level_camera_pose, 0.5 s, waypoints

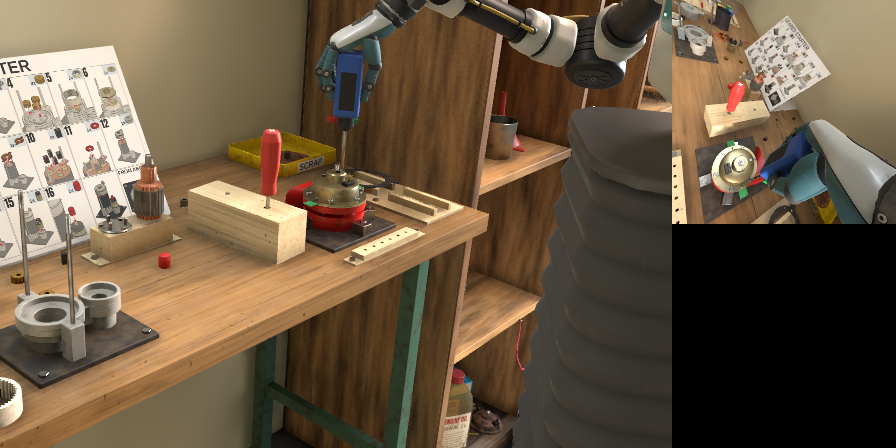R 47 337 1381, 1 100 -2, -100 1 -2, 36, tips 19 24 124, 20 75 125, 3 75 125, -13 71 122, -28 72 109. Base. Camera 557, 3 38 92, 100 -7 0
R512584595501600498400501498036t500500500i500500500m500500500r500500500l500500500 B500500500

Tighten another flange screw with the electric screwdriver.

R516583594500600498405500530021t496533488i500480495m501490498r500495498
